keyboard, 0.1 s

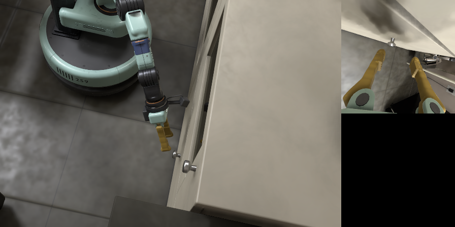R 127 1229 479, 31 78 -55, -16 -53 -83, 59. Camera 1549, 10 90 42, 99 -11 0

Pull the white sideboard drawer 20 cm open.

> f6
